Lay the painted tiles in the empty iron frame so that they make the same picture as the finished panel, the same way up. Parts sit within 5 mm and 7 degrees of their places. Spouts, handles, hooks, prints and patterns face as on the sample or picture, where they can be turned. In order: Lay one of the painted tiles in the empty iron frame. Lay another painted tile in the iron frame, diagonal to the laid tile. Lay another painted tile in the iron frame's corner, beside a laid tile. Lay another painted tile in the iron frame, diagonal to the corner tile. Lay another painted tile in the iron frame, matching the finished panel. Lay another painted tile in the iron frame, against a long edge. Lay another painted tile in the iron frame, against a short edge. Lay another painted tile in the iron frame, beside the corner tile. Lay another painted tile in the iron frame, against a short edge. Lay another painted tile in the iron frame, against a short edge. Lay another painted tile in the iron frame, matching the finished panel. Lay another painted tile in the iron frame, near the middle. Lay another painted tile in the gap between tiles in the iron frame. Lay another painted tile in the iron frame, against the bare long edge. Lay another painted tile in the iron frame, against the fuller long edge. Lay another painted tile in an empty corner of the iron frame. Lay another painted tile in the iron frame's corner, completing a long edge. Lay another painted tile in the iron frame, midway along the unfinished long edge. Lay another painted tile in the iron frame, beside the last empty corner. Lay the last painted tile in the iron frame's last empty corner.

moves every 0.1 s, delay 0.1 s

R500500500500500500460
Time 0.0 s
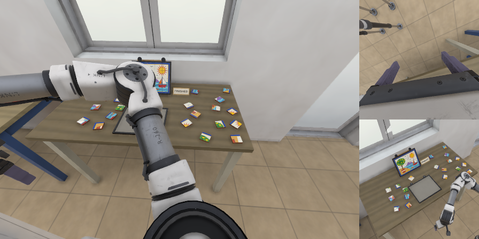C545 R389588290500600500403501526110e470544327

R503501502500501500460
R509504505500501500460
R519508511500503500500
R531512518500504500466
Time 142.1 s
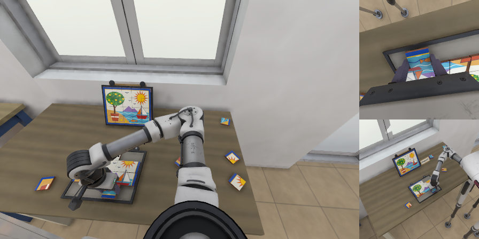C545 R427650300501600500400501508054e507587339

R500502500498500500500
R500504500498500500500
R501505500
R501504501
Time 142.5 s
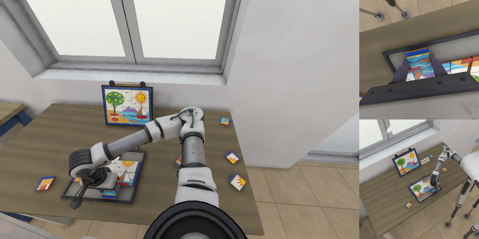C545 R427652300501600498400501508054e508588339

R501503502
R501503502
R501504501
R500504500
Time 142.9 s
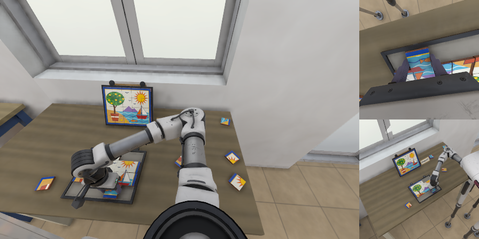C545 R427653300501600498400501507054e509589339

R500504500500500500512
hold
hold
hold
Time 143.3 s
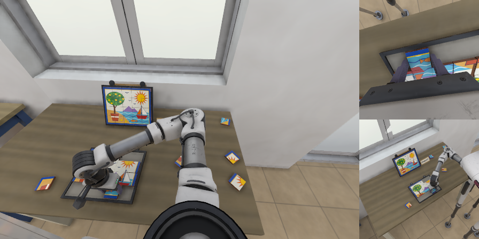C545 R427654300501600498400501507066e509590339

hold
hold
R500493500501500501500
R500487501502500501500
R506482504502501500500
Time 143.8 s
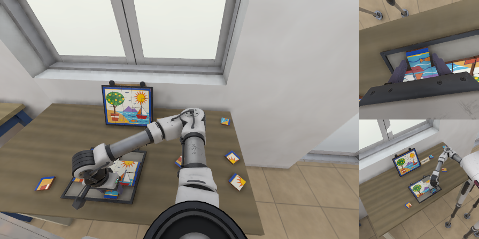C545 R427652300500600499400500507066e509588339

R514481509501502500500
R529484516500505500500
R541489521500507500500
R550495524500508500500e563498483
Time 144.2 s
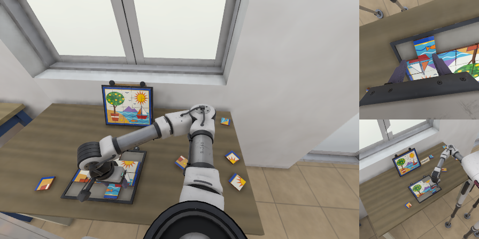C545 R438645306500600500401500514066e523583337

R553499523500509500500
R555500521500509500500
R555500519500509499500
R555500517500509499500
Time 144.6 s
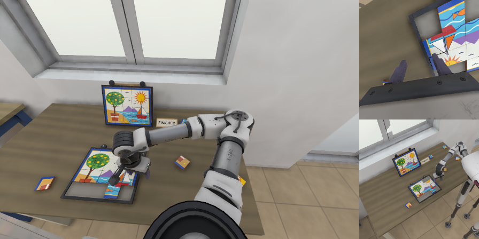C545 R458644314499600500403499525066e544583329

R555500515500509499500
R556500512500509500500e553497450
R555500510500510500500e548498447
R555500508500510499500e542496446
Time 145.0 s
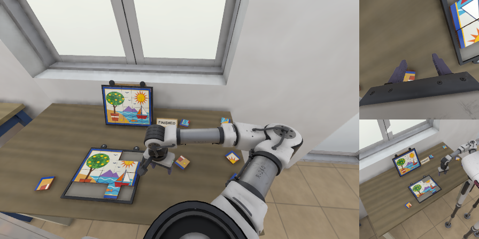C545 R481645320499600500407499537066e568580311

R556500506500509499500
R556500503500509499500
R557500501500509500500
R556500498500509500500
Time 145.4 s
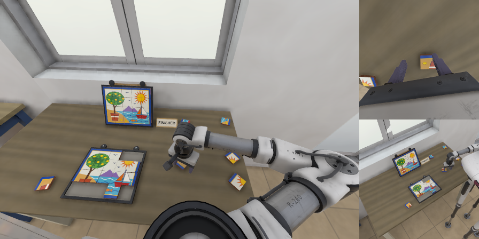C545 R504644322500600500413500549066e584578287

R557500496500509499500e516497439
R557501493500509499500e511498438
R557503491500509500500
R557505489500509500500
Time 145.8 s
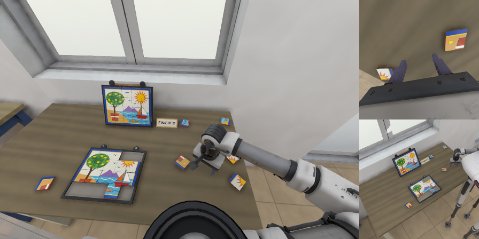C545 R530645320499600500421499562066e592576254

R557507487499509499500
R554508485500509499500
R551508484500508499500
R541508486500507500500e493503467
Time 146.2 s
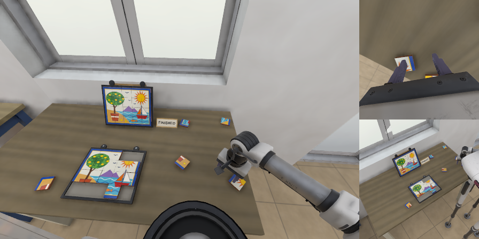C545 R553648314500600500430500571066e590575232

R529507490500505500500
R515506494
R506504498
R501502500
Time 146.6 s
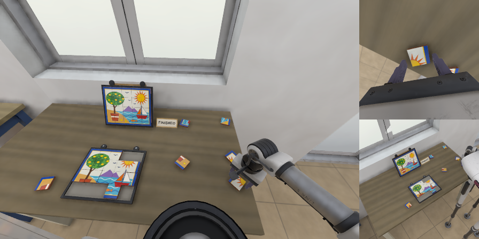C545 R561651311500600500433499574066e589576226

hold
R500500500
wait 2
R499503500
R498507500
R498509500
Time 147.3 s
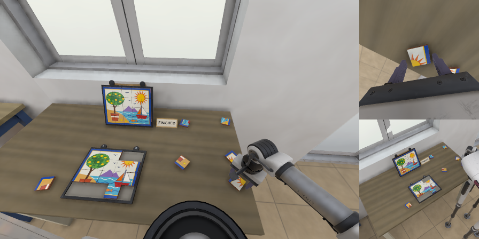C545 R561652311500600500433500574066e589577226

R499508501500501500500
R500507501
R500505500
hold
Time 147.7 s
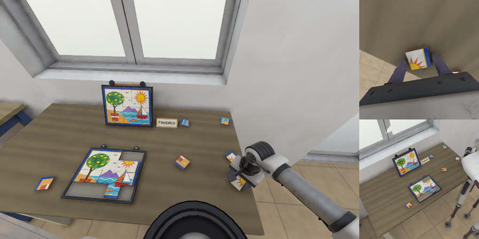C545 R560655311500600500433500575066e589578227

hold
R500500500500500500479
hold
hold
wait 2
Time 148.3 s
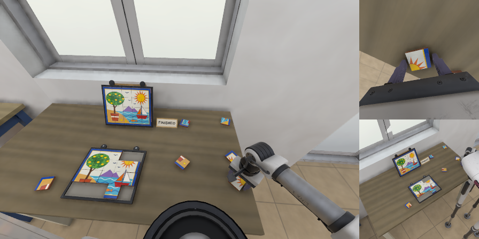C545 R560655311500600500434500575066e589578227

hold
hold
hold
R500491500
R499483500
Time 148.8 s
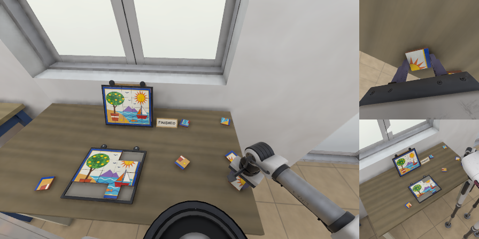C545 R560655311500600500434500575054e589578227

R494477501500501500500
R486476504500502500500
R471479507500505500500e504494518
R458486510500507500500e506498530
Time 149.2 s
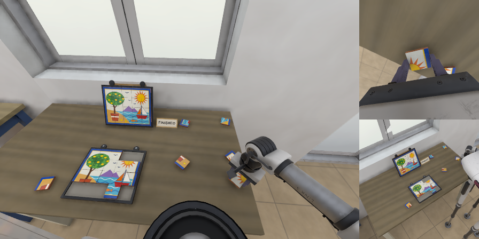C545 R558647312500600500435500576054e589574228

R450493512500509500500e507504541
R447498513500509500500e506506549
R445500514500509501500e503505556
R445500513500510501500e498505561
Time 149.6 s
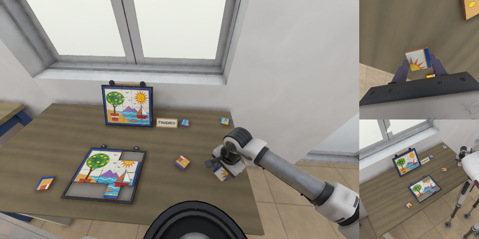C545 R539643316500600500444500583054e592574244

R446500513500510501500e495507562
R446500513500510500500e489508566
R445500514500510500500
R445500514501510501500
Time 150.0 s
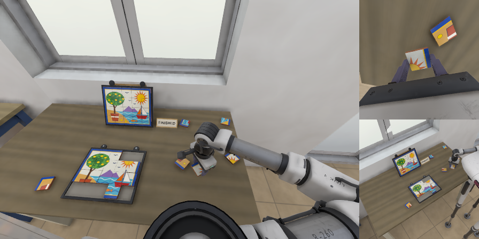C545 R513643322501600500457501591054e587577278

R446500513501510501500
R446500513500510501500
R445500513500509500500
R445499513500509500500e458508555
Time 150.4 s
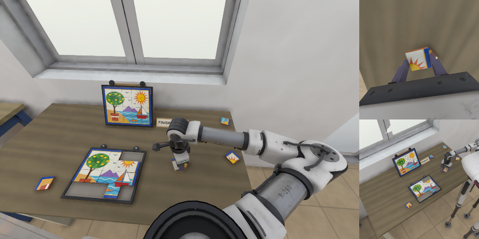C545 R490643328500600500471500596054e574579304

R446499513501510501500
R446500513500510501500
R446501513500509501500
R446502513500509500500
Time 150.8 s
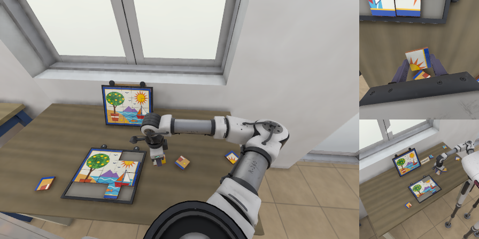C545 R468643333500600500484500599054e554582323

R446505513501510500500
R446507513501510501500
R448508513500509501500e450509521
R452509512500508501500e454510516
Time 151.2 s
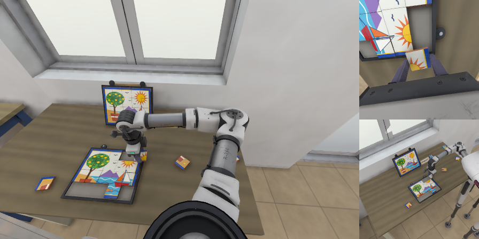C545 R445646339500600500498500600054e533584334

R462509509500507500500e462508511
R473507506501505500500
R486506504
R495504502
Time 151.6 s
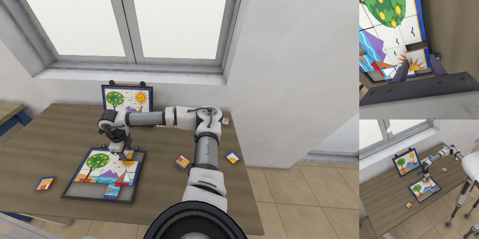C545 R432648342501600500507500600054e521586337

R500502501500500501500
hold
hold
hold
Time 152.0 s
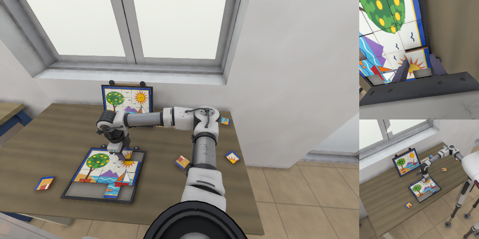C545 R430650342500600500507500600054e520586337

hold
R500501500500501500500
R499503500
R499504499
R500504499
R499504499
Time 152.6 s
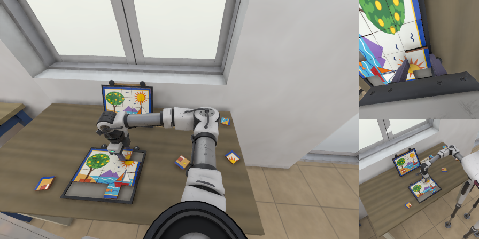C545 R430651342500600500508500600054e520587337

R499503498
R499503498
R499502499500500500512
R500502500
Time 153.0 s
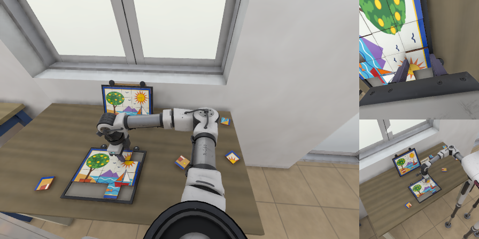C545 R430652342500600500508500600054e520588337

hold
R500500500
hold
hold
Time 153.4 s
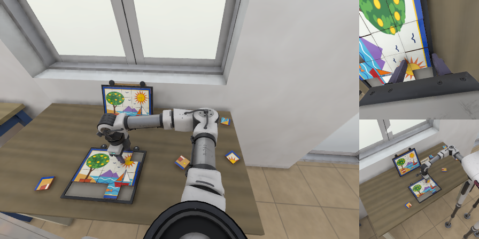C545 R430653342500600500508500600066e520588337

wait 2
R500494500
R501489500
R508485501
R517484502500501500500
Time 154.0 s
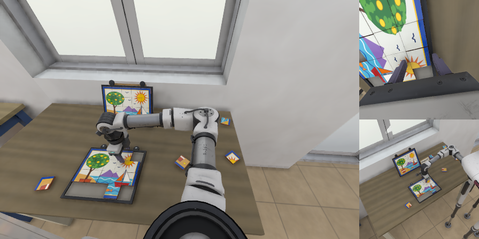C545 R430650342500600500508500600066e520587338

R533486504500503500500
R547491507500504500500
R555495511500504500500
R556498514499504500500e548499478
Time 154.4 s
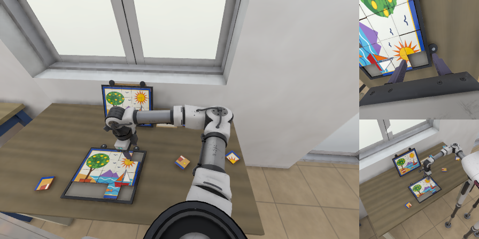C545 R445645344499600501512499599066e538583332

R554500517499504499500e543501477
R552501521500504499500
R549500525500504500500
R547500528500504500500
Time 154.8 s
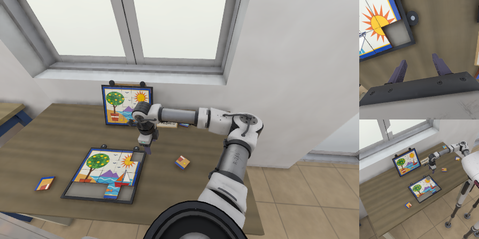C545 R465645350500600500517500599066e551583325

R544500532500504500500
R541501535500504499500
R538501538500504499500
R536502541500504499500
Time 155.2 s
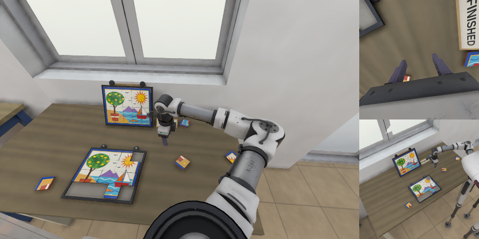C545 R485645365500600500523500597066e562582317

R533504545501504500500e499503501
R531506548501504500500e493505506
R527508550500504500500e487504511
R523508548500504500500e482502515
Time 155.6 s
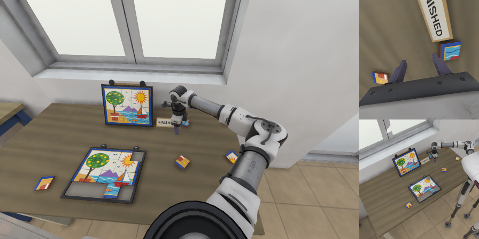C545 R499646384500600500529500596066e559583319

R516509540501503500500e483504513
R510507530501502500500e486504509
R505506517
R501504507
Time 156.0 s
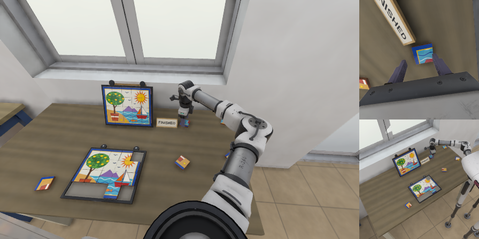C545 R505650398499600500532501595066e554584323

hold
hold
R500500500
hold
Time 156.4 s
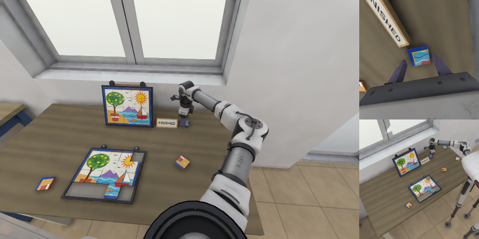C545 R506651400500600500533500595066e553585323

hold
R499503500500501500500
R499507500
R499509501500501500500
R499509501
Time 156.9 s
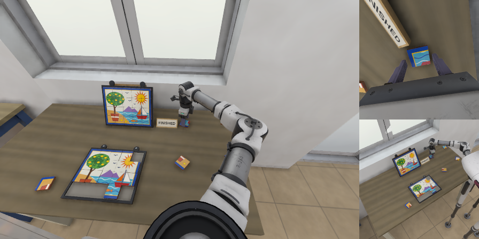C545 R505653400500600500533500594066e553586324

R499507500
R500505500
hold
hold
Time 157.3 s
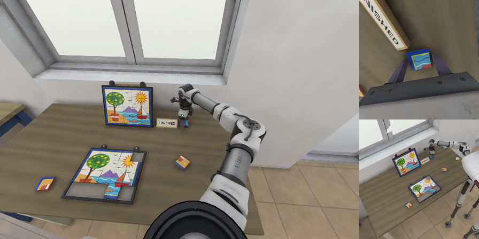C545 R505656400500600500534500594066e552587324

R500500500500501500479
hold
hold
hold
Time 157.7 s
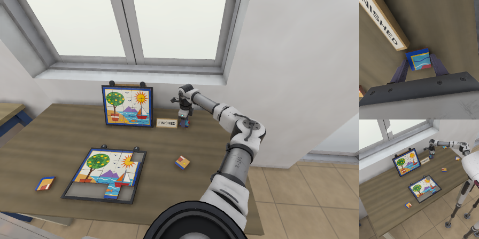C545 R505656400500600500535500594054e552587324

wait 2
R500492500
R500483499500499500500
R498475493500497500500
R495472485500493500500
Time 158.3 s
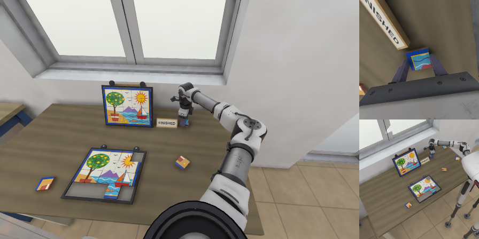C545 R505653400500600500534500594054e553586323

R490472472500487500500
R485476460500482500500
R482482453500478500500
R480488450499476500500
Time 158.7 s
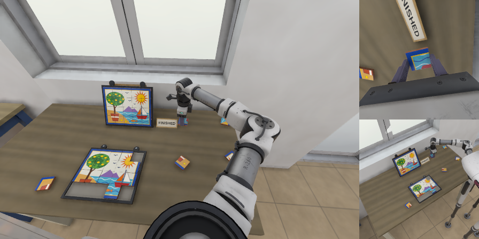C545 R501642389500600501518499598054e559580319

R477494449499476500500
R476498449499476500500e510501491
R475500450500476500500
R474501451500475500500
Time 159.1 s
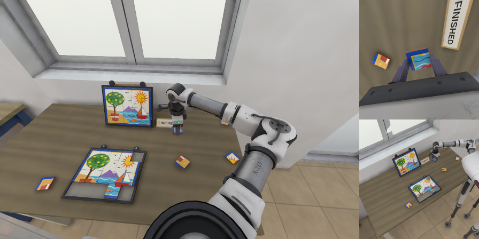C545 R493638369500600501484499599054e565577314

R473500452499475500500
R472501452499476500500
R470500453499476500500
R469500454500476500500
